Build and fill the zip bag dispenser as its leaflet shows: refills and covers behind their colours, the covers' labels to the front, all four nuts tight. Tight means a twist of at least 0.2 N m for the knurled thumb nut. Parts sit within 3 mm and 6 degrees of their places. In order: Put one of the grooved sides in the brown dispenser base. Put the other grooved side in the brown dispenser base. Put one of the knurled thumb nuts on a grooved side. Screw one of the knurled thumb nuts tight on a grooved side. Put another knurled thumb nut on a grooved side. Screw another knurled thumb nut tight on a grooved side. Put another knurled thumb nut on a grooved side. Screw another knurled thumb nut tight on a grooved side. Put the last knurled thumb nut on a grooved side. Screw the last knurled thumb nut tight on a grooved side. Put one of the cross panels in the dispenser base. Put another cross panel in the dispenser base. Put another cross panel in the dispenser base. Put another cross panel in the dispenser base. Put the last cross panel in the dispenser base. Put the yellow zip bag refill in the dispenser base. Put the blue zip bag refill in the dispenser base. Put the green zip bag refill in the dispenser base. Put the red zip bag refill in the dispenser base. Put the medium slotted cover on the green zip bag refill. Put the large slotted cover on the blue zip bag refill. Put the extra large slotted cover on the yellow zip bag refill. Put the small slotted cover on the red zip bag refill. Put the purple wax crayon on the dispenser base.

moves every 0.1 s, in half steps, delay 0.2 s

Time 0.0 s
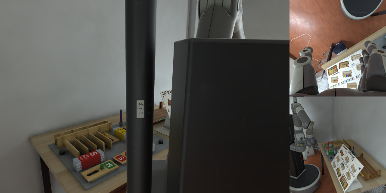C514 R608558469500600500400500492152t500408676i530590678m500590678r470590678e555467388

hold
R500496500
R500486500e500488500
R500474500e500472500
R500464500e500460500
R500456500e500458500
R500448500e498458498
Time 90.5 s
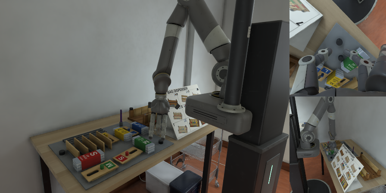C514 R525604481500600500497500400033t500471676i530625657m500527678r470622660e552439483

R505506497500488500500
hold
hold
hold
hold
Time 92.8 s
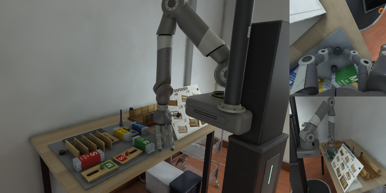C514 R527615481500600500512500401032t500471675i530625657m500527678r470621660e536447477

Rt500504500m500496500
Rt500504500m500496500
Rt500499500m500500501
Rt500501500i500499501m500497499r500503497
Rt500504498i500493506m500492497r500500499
R498496499t500507498m500489496r500496503
R493478502t500507498i500492506r500494505
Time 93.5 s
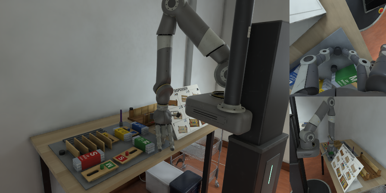C514 R528615481500600500512500401024t500475676i530623658m500522678r470619662e536447477

R488456506t500507498i500492506m500490497r500495504
R490440512t500507498i500492506r500496502e586460543
R492434517i500492505r500497502e588458525
R493432515i500492505r500497502e583460505
R492428529i500492505r500494503e580462493
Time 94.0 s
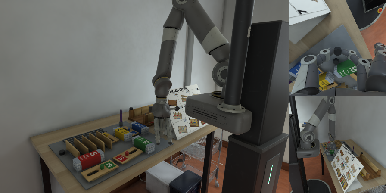C514 R525602483500600501512501401022t500476675i530610668m500522678r470609669e553439484

R490424551500498500500i500492505r500496502e578464486
R485424570i500492504r500497502e569474491
R472434593497498500500i500494503r500495503e547488509
R460450611i500495502r500495502
R455468623498498499500i500496502m500489496r500498501
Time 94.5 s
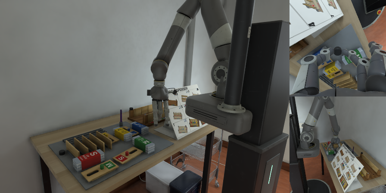C514 R521582498499600501513501401022t500477675i530598675m500522678r470604673e573431482

R455486626r500498501
R455504626502498501500r500497501
R456522621502498501500
R461544610
R470558586503498500500r500497501
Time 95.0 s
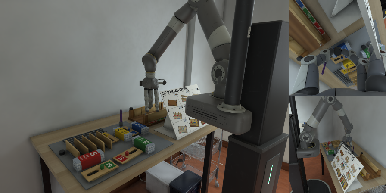C514 R509580532500600499515499401022t500476675i530595676m500522677r470597675e569440500

R481554549
R493540518
R497522503
R497510500
hold
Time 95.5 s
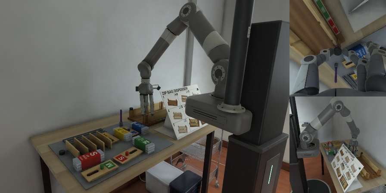C514 R504592544500600500516500401022t500476675i530595677m500522677r470595676e563451511

hold
hold
hold
hold
R502506501
R503510503
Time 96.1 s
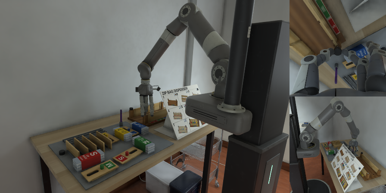C514 R504592544500600500516500401022t500476675i530595677m500522677r470595676e562451511

R503512503
R503510500
R501510498
R500510500
R500508500
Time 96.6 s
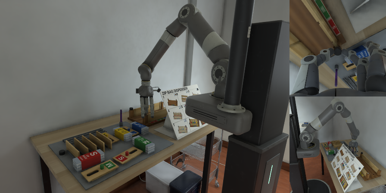C514 R505595545500600500516500401022t500476675i530595677m500522677r470595676e562452512

R498506499
hold
hold
R498502499500522500500
R498502499500548500500t500508498m500489497
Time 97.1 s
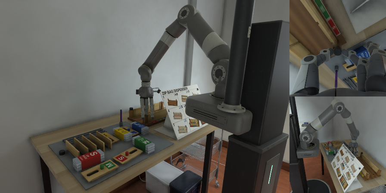C514 R505596545500600500516500401022t500476675i530595677m500521677r470595676e561453513

R498502499500574500500
R498502499500596500500
R498502499500606500500
R498502499499608502500
R500502500500608500500
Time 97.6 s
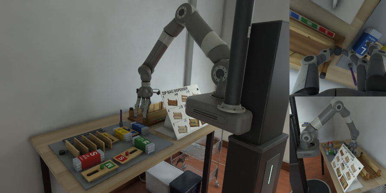C514 R505596545500600500446500416022t500476676i530595677m500521677r470595676e556451508

R500502500500608500500
R500504500500610500500
R500504500500608500500
R502502501500608500500
R502502501500608500500
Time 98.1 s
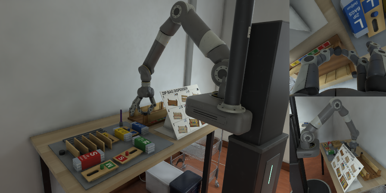C514 R505596545500600500400500503021t500476676i530595677m500521677r470595676e549450500

R502504501500608500500
R502504501500608500500
R502502501500608500500
R503502500500608500500
R503502500500608500500
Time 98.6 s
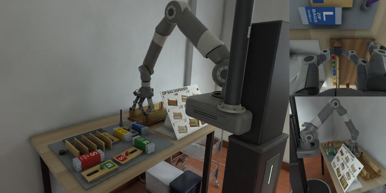C514 R504596545500600500450500587022t500477676i530595677m500521678r470595676e541451493

R503504500498608499500
R503504500498608499500
R503502500500608500500
R503502500500608500500e462520462
R503504500500604500500
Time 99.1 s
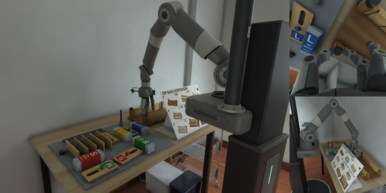C514 R504596545500600500548500588022t500477676i530595677m500522678r470595676e532454484

R501502498500584500500
R503502497500560500500
R501502498500532500500
hold
R501502498500502500500
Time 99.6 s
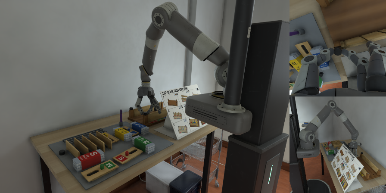C514 R504596545499600500592500538022t500477676i530595677m500521678r470595676e526458477

hold
Rt500506498m500491497
R501502498498498499500t500502499m500497499
R501502498498494499500t500499500m500501500
R501502498500482500500t500498500m500502500
R501502498500466500500t500497500m500503500
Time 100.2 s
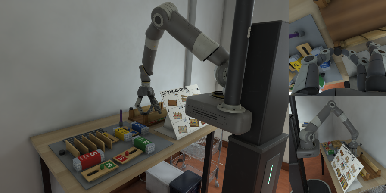C514 R504596545500600500592500539023t500476676i530595677m500522678r470595676e525458477

R502500501500434500500t500496500m500503500
R502500501500406500500
R502498501500396500500t500497500i500515492m500502500r500514493
R500498500500394500500i500519489r500520489
R499498502500392500500i500519489r500520488
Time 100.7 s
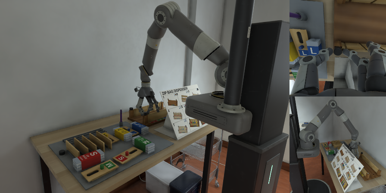C514 R505597545500600500555500583031t500472676i530595676m500526678r470595676e532455484

R500500500499392502500i500516489r500516489
R500498500499394502500i500511491r500511491
R502500501500394500500i500507494
R500500500500394500500r500504497
R500500500500394500500i500502498
